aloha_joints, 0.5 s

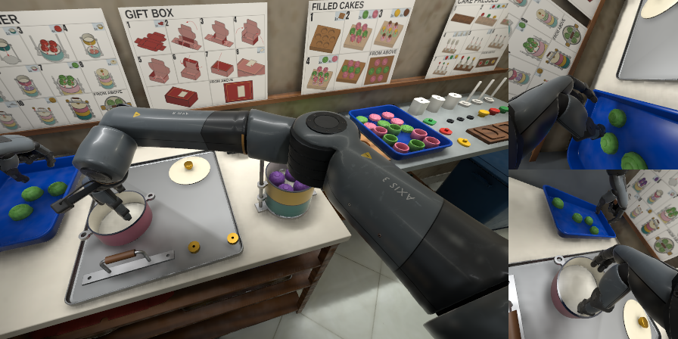R joints 93 8 -75 65 -108 56 -148, 489 286 87, 0 -1 -100, 66 75 -1, 76, tips 17 1 123, 28 93 125, 6 93 125, -13 40 67. L joints 55 94 -62 87 101 -38 -24, 633 532 103, 15 21 -97, -91 42 -5, 30, tips 17 -14 123, 26 -78 125, 6 -43 75, -13 -40 66. Torso joints 572. Base. Head -7 43. Camera 132 -9 511, 72 -9 -69, -12 -99 0
[0.953, 1.637, -1.090, 1.516, 1.766, -0.661, -0.420, 0.31, 0.017, -0.014, 0.123, 0.026, -0.078, 0.125, 0.006, -0.043, 0.075, -0.013, -0.040, 0.066, 1.624, 0.133, -1.308, 1.127, -1.879, 0.976, -2.578, 0.79, 0.017, 0.001, 0.123, 0.028, 0.093, 0.125, 0.006, 0.093, 0.125, -0.013, 0.040, 0.067, 0.572, 0.000, 0.000, 0.000, -0.122, 0.759]

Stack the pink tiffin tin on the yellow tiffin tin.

[0.869, 1.505, -1.026, 1.187, 1.968, -0.695, -0.781, 0.31, 0.017, -0.014, 0.123, 0.026, -0.078, 0.125, 0.006, -0.043, 0.075, -0.013, -0.040, 0.067, 1.619, 0.133, -1.311, 1.131, -1.889, 0.958, -2.574, 0.79, 0.017, 0.000, 0.124, 0.028, 0.092, 0.125, 0.006, 0.093, 0.125, -0.013, 0.040, 0.067, 0.572, 0.000, 0.000, 0.000, -0.121, 0.759]
